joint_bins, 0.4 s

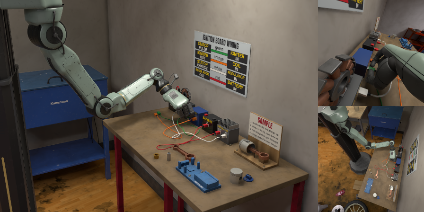R joints -31 26 83 -47 -94 102, 698 174 32, 42 3 -91, 27 -96 10, 1, tips 23 42 128, 25 70 129, 8 54 76, -13 51 67. Torso joints 564. Base. Camera 217 -1505 734, 18 92 -35, 98 -19 0

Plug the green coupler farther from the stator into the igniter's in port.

126 120 137 123 127 127 11 128 127 128 128 130 128 128 128 128 128 128 128 128 128 128 128
